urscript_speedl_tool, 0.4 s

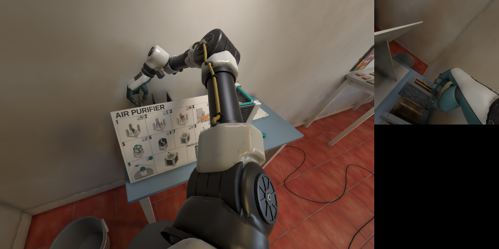R -192 427 569, 0 100 0, -92 0 -39, 19, tips 15 30 124, 24 64 125, 6 64 125, -10 40 66, -22 39 60. Base. Head -64 42. Camera 610, 6 70 71, 100 -9 0

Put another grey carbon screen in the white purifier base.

speedl(in_tool([0.000, 0.000, 0.028, 0.00, 0.00, 0.00]), a=5)
rq_move(204)
set_thumb([0.000, 0.000, 0.000])
set_index([0.000, 0.000, 0.000])
set_middle([0.000, 0.000, 0.000])
set_ring([0.000, 0.000, 0.000])
set_little([0.000, 0.000, 0.000])
set_base([0.000, 0.000, 0.000])
set_head([0.00, 0.00])
